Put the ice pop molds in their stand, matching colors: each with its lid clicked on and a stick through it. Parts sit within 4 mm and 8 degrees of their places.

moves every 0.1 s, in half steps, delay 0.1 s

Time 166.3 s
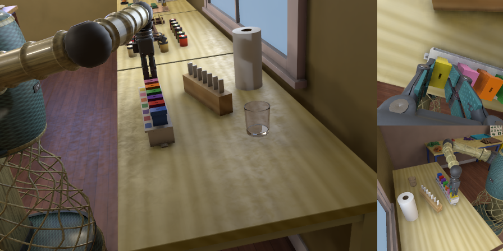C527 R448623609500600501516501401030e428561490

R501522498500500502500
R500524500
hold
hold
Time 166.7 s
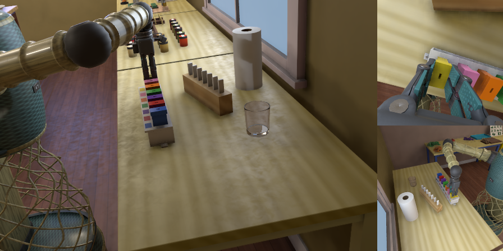C527 R448624609500600501516501401030e428561490

R500514498
R500504498
R500502498
R500502500
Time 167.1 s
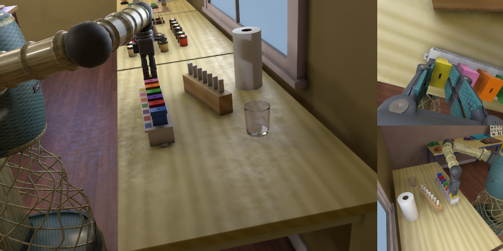C527 R448624608499600501516501401030e428561490

hold
hold
R500502500498500500514
hold
hold
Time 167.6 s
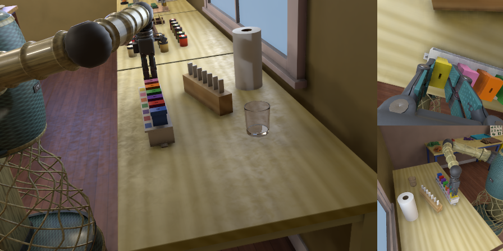C527 R448624608499600500516500401035e428560490

hold
hold
hold
hold
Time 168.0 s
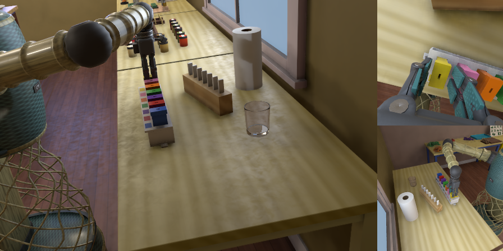C527 R448624608499600500516500401044e428561490

hold
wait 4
R500486500
R505470503e500496500
R526454512500494500500e503490514
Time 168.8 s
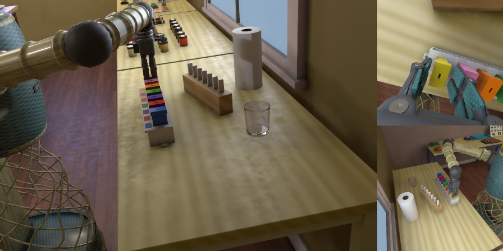C527 R448623608499600500516500401044e428560490

R551446525500490500484
R571450532500488500500
R581458536500484500500
R585466537500484498500
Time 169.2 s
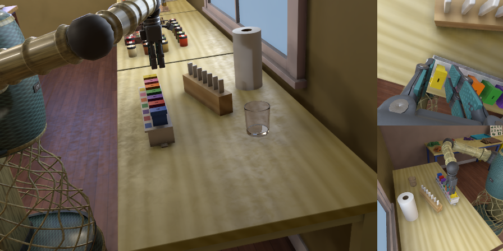C527 R458612613499600500522500403028e430557496

R587472539500484498500
R587480539501482498500
R587488539501484498500
R578504533500486498500
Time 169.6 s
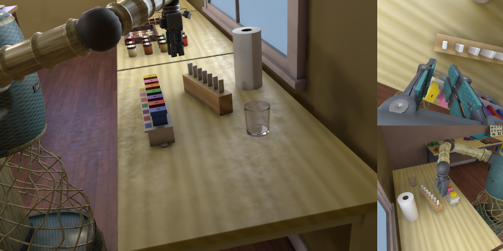C527 R477605621499600500535501406028e433556510

R560518527499488496500
R534522515
R511518504501498498500
R500512500
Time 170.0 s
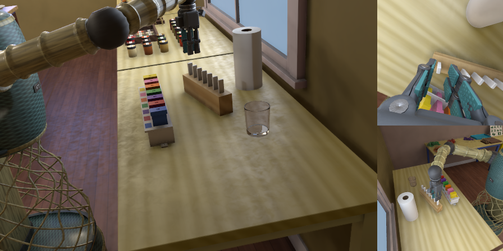C527 R490608627499600500542500409028e436558521

hold
hold
hold
R500522500
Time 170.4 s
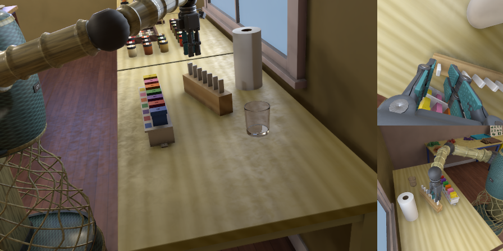C527 R490609627500600500543500410028e436559520

R500546500500500498500
R500554500
R500546500
R498534500e506526499
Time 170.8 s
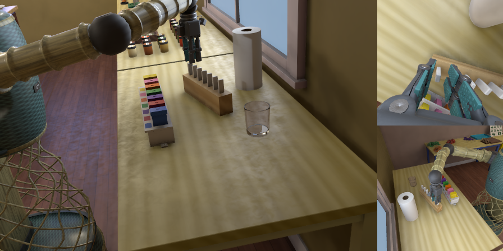C527 R491617627501600500543500410028e437563520

R498524500
hold
R500502500
R500498500500500500479
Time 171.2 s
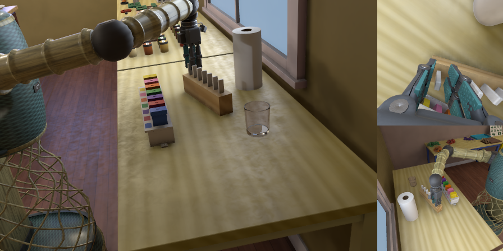C527 R491623627501600500543500410028e437567519

hold
hold
hold
hold
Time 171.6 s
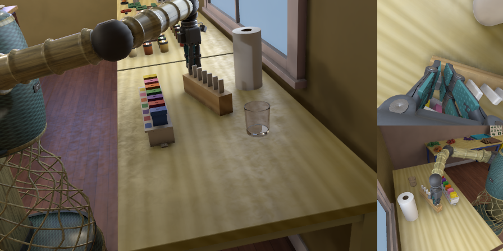C527 R491623627501600500543500410010e437567519

R498500500500500500497
hold
hold
R500500502
R500498502
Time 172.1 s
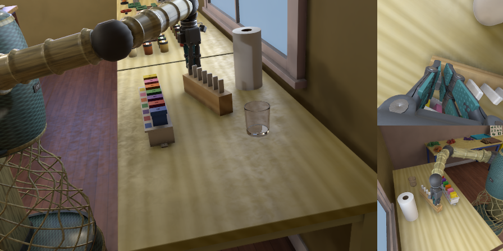C527 R491623627501600500543500410009e437567519

R500486500
R500468500
R500446500
R500428500
